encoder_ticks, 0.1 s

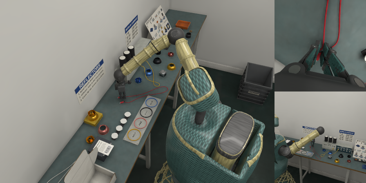R joints 125 30 42 106 -65 -57 10, 727 -143 35, 0 0 -100, -71 71 0, 11. Torso joints 524. Base. Camera -127 686 1322, 44 -53 -72, -79 -61 -5
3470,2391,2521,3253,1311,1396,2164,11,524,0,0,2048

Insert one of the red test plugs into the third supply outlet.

3515,2405,2527,3251,1333,1358,2167,0,523,0,0,2048
